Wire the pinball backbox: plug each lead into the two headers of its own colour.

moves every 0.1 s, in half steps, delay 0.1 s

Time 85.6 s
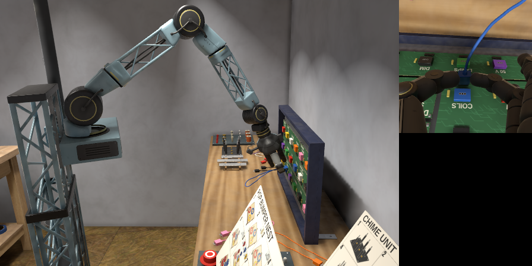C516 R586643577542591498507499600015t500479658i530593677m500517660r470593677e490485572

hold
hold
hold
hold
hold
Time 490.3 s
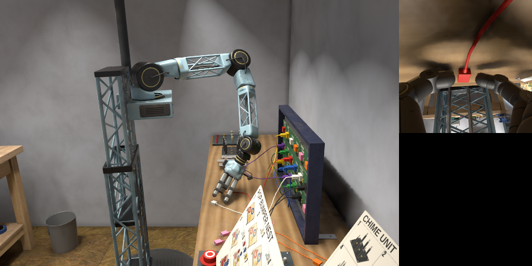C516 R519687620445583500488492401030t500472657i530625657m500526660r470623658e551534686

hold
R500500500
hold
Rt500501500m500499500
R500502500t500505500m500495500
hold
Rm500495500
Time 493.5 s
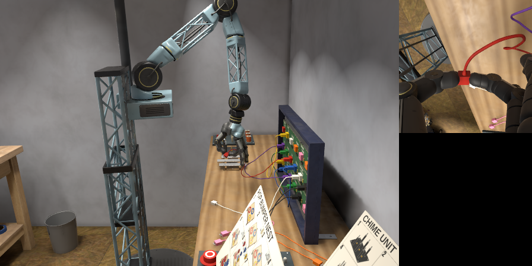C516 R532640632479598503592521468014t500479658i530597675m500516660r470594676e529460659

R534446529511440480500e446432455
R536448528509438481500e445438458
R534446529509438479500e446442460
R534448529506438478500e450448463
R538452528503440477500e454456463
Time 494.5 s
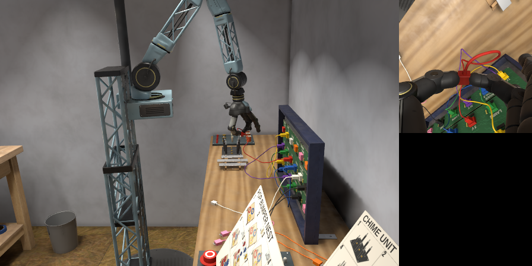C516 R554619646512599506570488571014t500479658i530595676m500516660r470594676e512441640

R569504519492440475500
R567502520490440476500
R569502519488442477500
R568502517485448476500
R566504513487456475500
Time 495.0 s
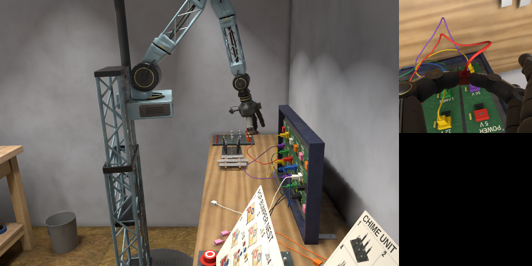C516 R572620651528596507521487597014t500479658i530595676m500516660r470594676e517445636

R563502506493472477500
R563500500496486480500e520520476
R558500497499496487500e517518480
R550502496e515514489
R536500498e509510496
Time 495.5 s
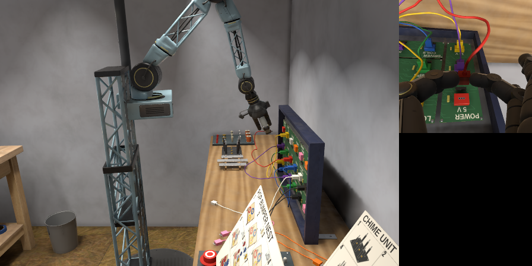C516 R588620652541591508501491600014t500479658i530595676m500516660r470594676e522449633

R521500498e506506498
Re504502498
hold
hold
hold
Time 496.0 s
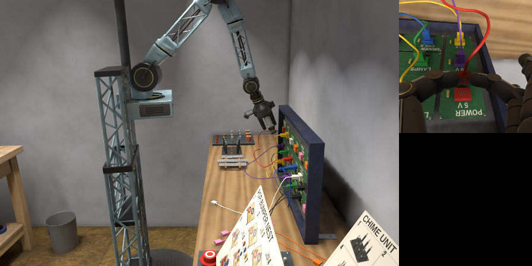C516 R591620651541591508502491600014t500479658i530595676m500516660r470594676e523450633

Ri500508496r500505498
Ri500510495r500510495
R502500499500498500500i500510495r500510495
Ri500510494r500510495
Ri500510494r500510494
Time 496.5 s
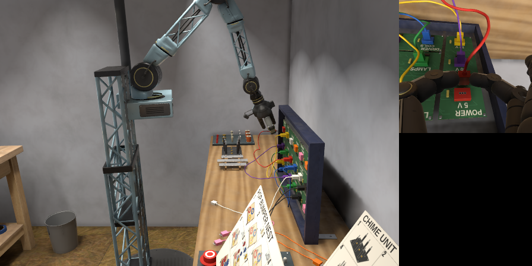C516 R592620651541591508501491600014t500479658i530605671m500516660r470604671e523450633

R500502500i500510494r500510494
Ri500509493r500509494
Ri500509493r500509493
hold
hold
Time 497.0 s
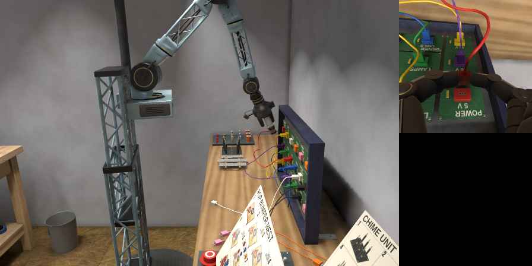C516 R591620651541591508501491600014t500479658i530620661m500516660r470618662e523450633

R515492500499506503500
R527484502500512504500
R529486503500510504500
R522496500
R516500497498500501500
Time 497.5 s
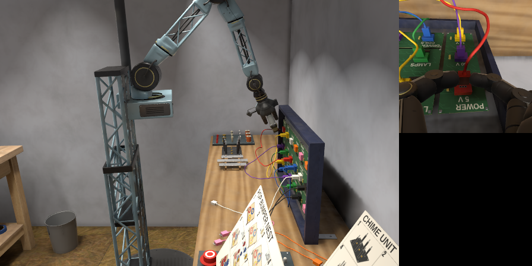C516 R596618651540592506507491599014t500479658i530621660m500516660r470619661e522449638

R513500499
R511500500499498498500
R510500498499496498500
R510500498
R513502499500498500500
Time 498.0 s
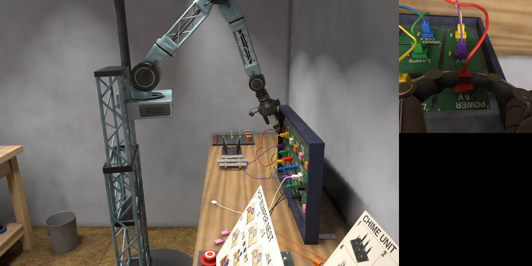C516 R598618651540592506505492600013t500479658i530621660m500516659r470619661e523450639

hold
hold
hold
hold
hold
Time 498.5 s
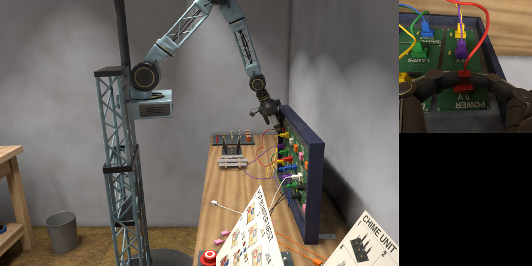C516 R598618651540592506504492600013t500479657i530621660m500516659r470621660e523450638

hold
Rt500509496m500487494r500502499
Rt500517491i500495504m500475484r500499501
Rt500524485i500492506m500465474r500496504
Rr500492506
Ri500492506r500492506
Ri500492505r500492506
Ri500508494r500507494
Ri500516488r500516486
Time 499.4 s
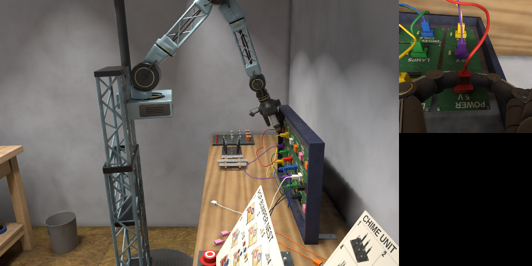C516 R598618651540591506504492600013t500479658i530609668m500515659r470615665e523450638

Ri500515488r500516486
Ri500508493
Rr500503497
Rr500497503
Rr500496504
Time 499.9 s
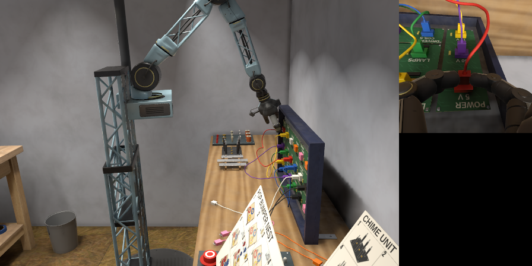C516 R598618651540592506504492600013t500479658i530626656m500516659r470630652e523450638

hold
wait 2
R512500497500498500500
R514502498500496500500
R518502497502494499500
R518502497502494499500
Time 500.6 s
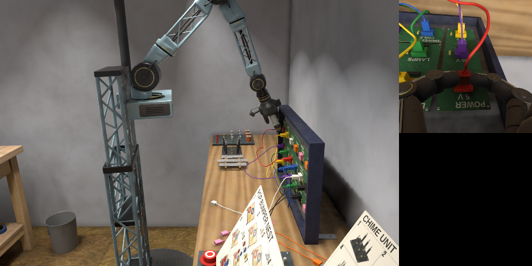C516 R599618651539592506503492600013t500479658i530626656m500516659r470627654e524450637

R520504496
R523504497500498500500
R523504499
R521502498r500498501
Rr500498502
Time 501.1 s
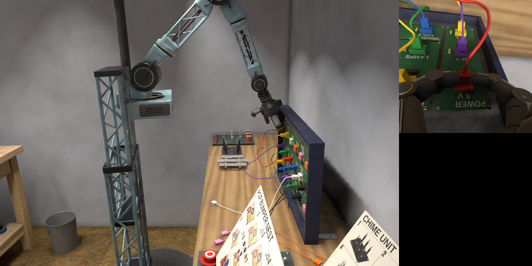C516 R600618651539592508500492600013t500480657i530626656m500516659r470627654e524451635

Rr500497502
Rr500499502
R523504497
R521504498t500518489m500472482r500499501
R512502497t500507497m500489495r500500499
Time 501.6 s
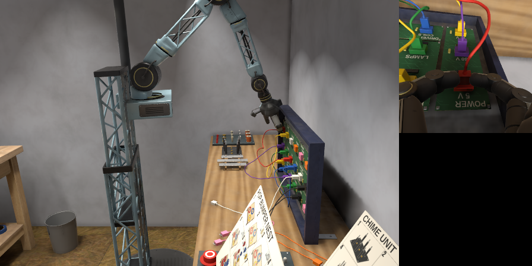C516 R600618651540591508499492600013t500480657i530626656m500516659r470629653e524451635

R502500499t500499500m500499500r500494505
R501500497501502502500m500501500r500498501
R501502497r500494505
R498500496t500500499m500501499r500502498
R492494497t500498499m500502499r500503497
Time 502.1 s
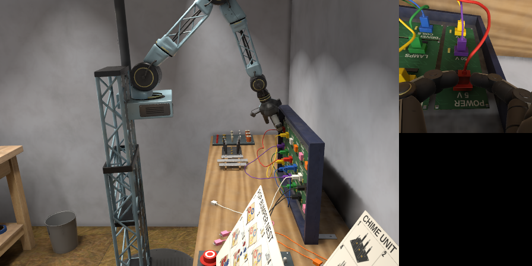C516 R600618651541591508498492600017t500477658i530626656m500517660r470622660e524450634

R474484496t500493500m500508500r500505495
R455474495t500494500i500499501m500509500
R433466491t500497500m500506500r500503497
R420462486m500502500
R408460478503502507500r500503497
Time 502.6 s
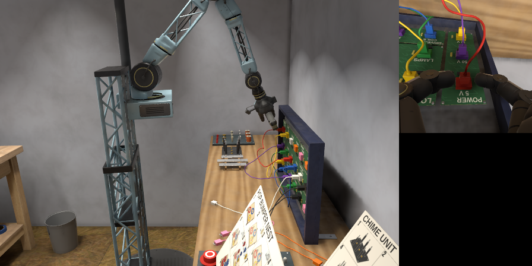C516 R589612650540591508499492600030t500472657i530625656m500525659r470621660e514442632

R405462471504504514500r500503497
R414474465510514518500r500503497
R424488463512528519500r500503497
R438504461517544521500r500503497
R445514462518554523500r500503497
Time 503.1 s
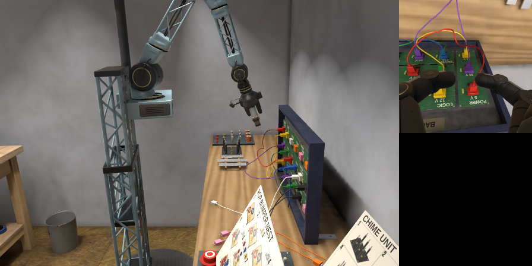C516 R567606642531595510514485598029t500472657i530625657m500525659r470619662e502434623

R451522460519558525500r500506494
R452522459518560523500
R452522457516562523500
R452522459515562524500
R453520461512560523500
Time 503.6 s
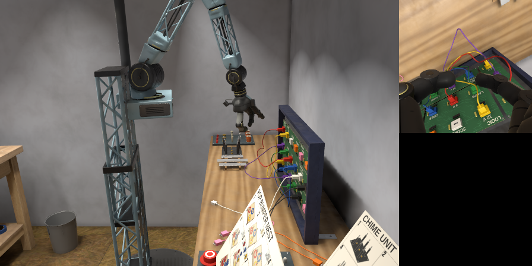C516 R554611632518598512565479573029t500472657i530625657m500525659r470619662e502435616

R453520461510560524500e511508506
R453522461508560525500e514510513
R456524462508562525500e521514515
R460530461506562526500e531520513
R465536463504560524500
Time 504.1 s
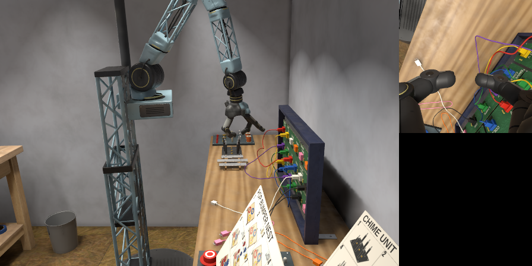C516 R542617622505599515596491527029t500472657i530625657m500525659r470619662e506438617

R470544465502560525500
R473546466500560526500
R474550465498560527500
R474550465496560526500
R476550464494560526500
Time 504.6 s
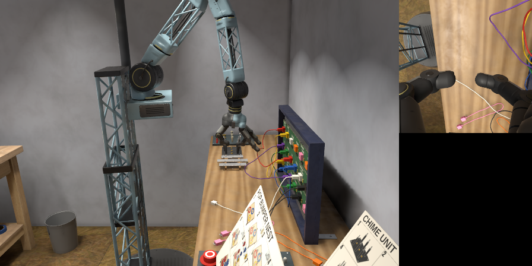C516 R534628613491598518595513473029t500472657i530625657m500525659r470619662e520449619

R474550465494560526500
R477550466492560527500
R474550465489560526500
R476550464487558527500e562572528
R474550465487558527500e559576527
